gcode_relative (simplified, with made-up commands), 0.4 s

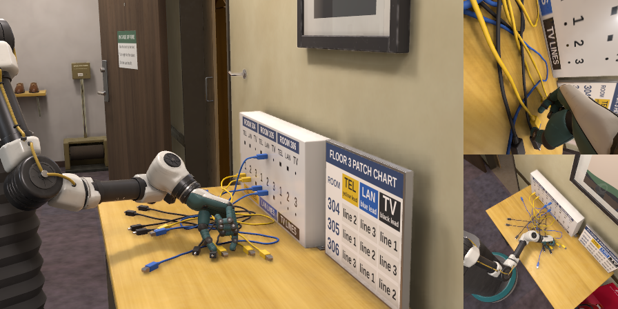R 355 -549 16, -30 -54 -79, 88 -48 -1, 17, tips 14 24 124, 15 69 125, 6 44 74, -10 40 66, -21 39 60. Base. Camera -588 -1554 496, 68 70 -19, 71 -70 -2

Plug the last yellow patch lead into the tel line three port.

G91 G1 X2.2 Y-1.7 Z-1.7 A0.0 B0.0 C0.0 S13.9
M100 (thumb) 2.2 3.0 -0.1
